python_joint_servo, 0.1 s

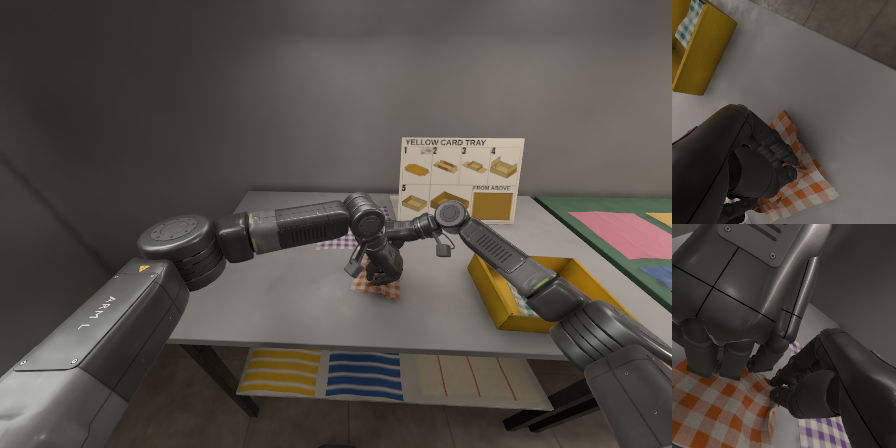R joints 66 34 -57 73 107 -61 -56, 574 -98 885, 7 30 -95, 20 93 31, 0, tips 16 41 125, 21 53 127, 2 48 124, -12 47 121, -28 49 109. L joints 89 8 -88 80 86 -68 -36, 488 -80 885, 27 25 -93, 21 93 31, 0, tips 14 -39 125, 21 -51 125, 4 -50 127, -12 -47 122, -27 -49 110. Torso joints 255. Base. Head 2 34. Camera 119 2 1356, 78 3 -62, 4 -100 0
right.servo_j([1.152, 0.598, -0.999, 1.277, 1.860, -1.072, -0.985])
right.gripper.move(0.000)
right.move_thumb(0.016, 0.041, 0.125)
right.move_index(0.021, 0.053, 0.127)
right.move_middle(0.002, 0.048, 0.124)
right.move_ring(-0.012, 0.047, 0.121)
right.move_little(-0.028, 0.049, 0.109)
left.servo_j([1.556, 0.136, -1.543, 1.397, 1.507, -1.188, -0.634])
left.gripper.move(0.000)
left.move_thumb(0.014, -0.039, 0.125)
left.move_index(0.021, -0.051, 0.125)
left.move_middle(0.004, -0.050, 0.127)
left.move_ring(-0.012, -0.047, 0.122)
left.move_little(-0.027, -0.049, 0.110)
torso.move(0.255)
base.move(0.000, 0.000, 0.000)
head.move(0.036, 0.594)

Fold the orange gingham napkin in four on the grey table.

right.servo_j([1.142, 0.598, -0.996, 1.272, 1.861, -1.069, -0.997])
right.move_thumb(0.020, 0.079, 0.104)
right.move_index(0.019, 0.027, 0.114)
right.move_middle(0.005, 0.040, 0.120)
left.servo_j([1.550, 0.125, -1.551, 1.387, 1.500, -1.188, -0.633])
left.move_thumb(0.020, -0.078, 0.103)
left.move_index(0.019, -0.031, 0.116)
left.move_middle(0.005, -0.036, 0.119)
left.move_ring(-0.012, -0.048, 0.121)
head.move(0.034, 0.594)
